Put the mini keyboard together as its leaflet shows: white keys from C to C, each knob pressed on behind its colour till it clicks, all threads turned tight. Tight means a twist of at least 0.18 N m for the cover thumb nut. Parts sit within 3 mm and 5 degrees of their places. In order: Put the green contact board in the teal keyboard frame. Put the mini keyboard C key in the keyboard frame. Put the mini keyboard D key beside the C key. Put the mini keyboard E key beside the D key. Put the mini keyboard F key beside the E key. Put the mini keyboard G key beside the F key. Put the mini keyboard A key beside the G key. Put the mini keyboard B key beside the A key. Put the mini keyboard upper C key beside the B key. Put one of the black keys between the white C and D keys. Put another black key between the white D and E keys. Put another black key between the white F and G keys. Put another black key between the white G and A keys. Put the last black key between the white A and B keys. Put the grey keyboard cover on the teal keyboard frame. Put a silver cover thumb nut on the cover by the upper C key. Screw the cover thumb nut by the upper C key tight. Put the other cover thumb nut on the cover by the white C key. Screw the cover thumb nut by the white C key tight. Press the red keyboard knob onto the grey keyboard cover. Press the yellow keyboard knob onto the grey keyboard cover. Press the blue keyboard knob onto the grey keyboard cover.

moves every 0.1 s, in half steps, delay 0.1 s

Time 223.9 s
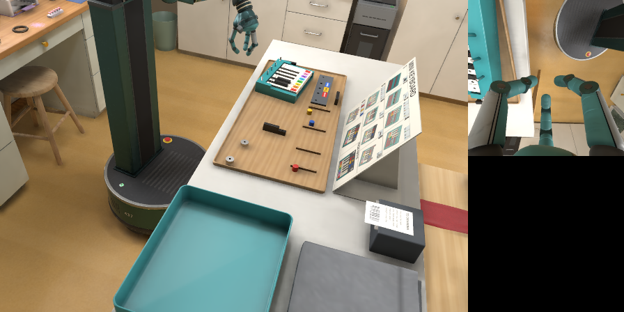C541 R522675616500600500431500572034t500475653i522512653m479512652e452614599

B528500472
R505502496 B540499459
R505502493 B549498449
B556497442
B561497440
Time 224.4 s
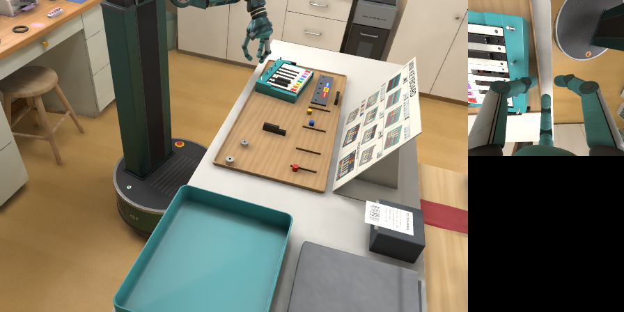C541 R540675595500600500440500580034t500475653i522512653m479512652e470614584

B563497439
B561497439
B556497443
B550497450
B541498460
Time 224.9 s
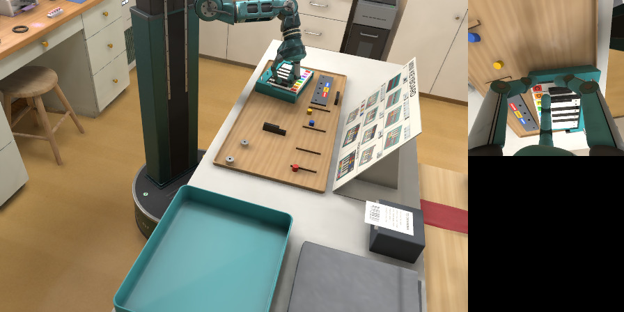C541 R563676554500600500459500591034t500475653i522512653m479512652e491614560

B529499472
B516499485
R496498508
hold
hold
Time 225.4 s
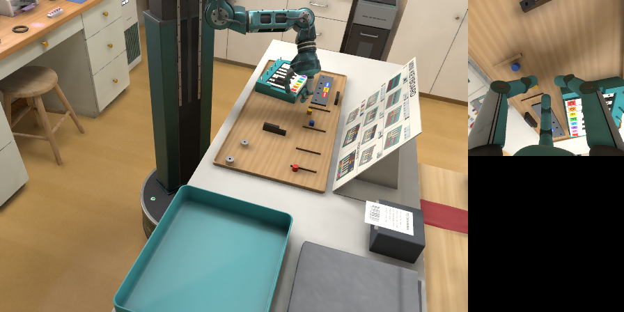C541 R568676539500600501466499594034t500475653i522512653m479512652e496614553

hold
hold
hold
hold
hold
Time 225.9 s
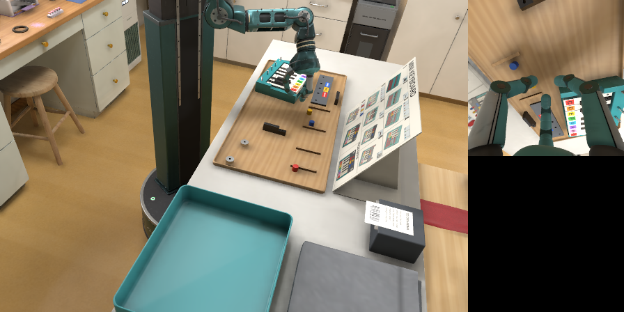C541 R568676540500600500466500594034t500475653i522512653m479512652e496614553

R523498515500486500500
R550500529500468500500
R578500545500450500500
R598500554500438500500
R607500563500432500500
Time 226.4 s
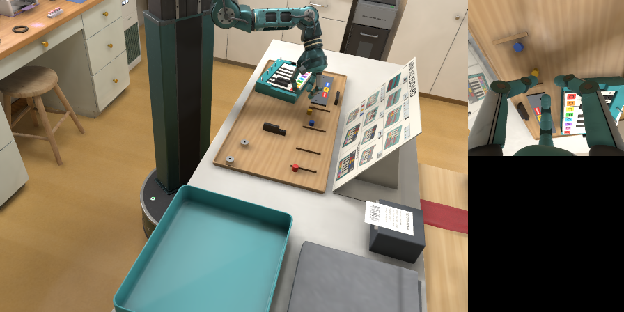C541 R578676546500600500446500584034t500475653i522512653m479512652e503614554

R607500563502432499500
R599504559500436497500
R586510549500444497500
R555524533502464499500
R525534515502482499500
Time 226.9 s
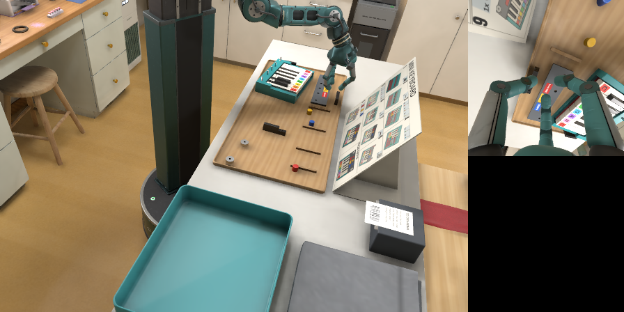C541 R607677563499600499406500535034t500475653i522512653m479512652e528607559

R507524505
R500508500
hold
hold
R503510507502498499500
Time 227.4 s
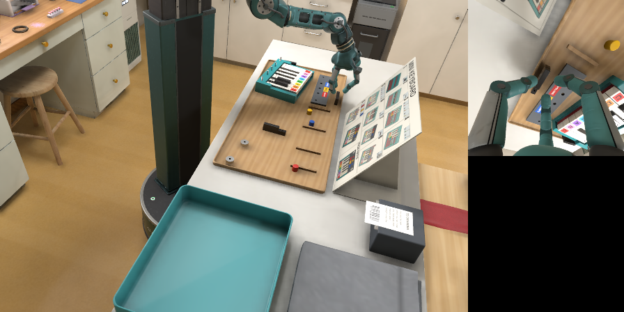C541 R609682564500600500405500531034t500475653i522512653m479512652e529606559

R507520512502496499500
R505530509
R501534504
R498528501
R500518500
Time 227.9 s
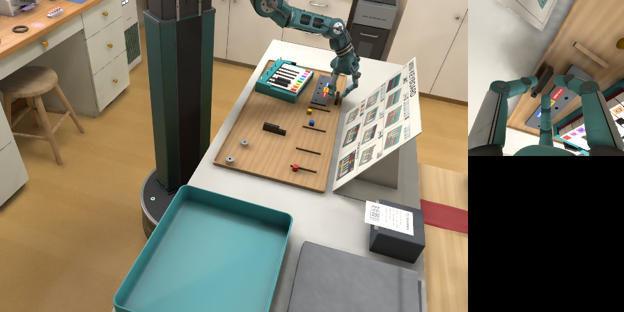C541 R609688566500600500404500529034t500475653i522512653m479512652e532605560

hold
hold
hold
hold
Rt500506500i495497500m504497500
Rt500511500i491495500m509495500
